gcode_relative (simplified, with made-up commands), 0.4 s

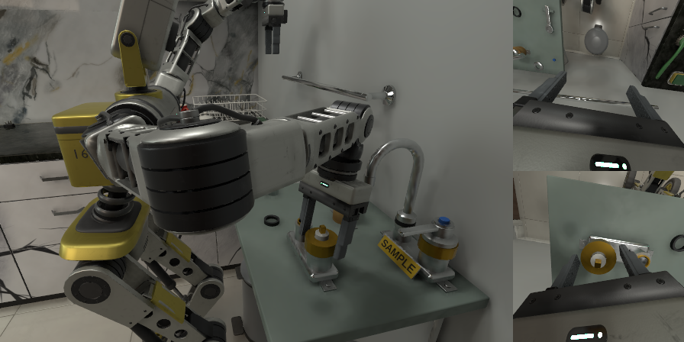R 384 -309 73, -16 -8 -98, -44 90 0, 73. L 406 268 387, 0 0 -100, 0 100 0, 110. Base. Camera 212 -699 379, 13 91 -39, 99 -15 -1

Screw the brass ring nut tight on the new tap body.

T1 G91 G1 X0.1 Y-0.7 Z-0.8 A-0.1 B0.0 C-6.7 S33.1
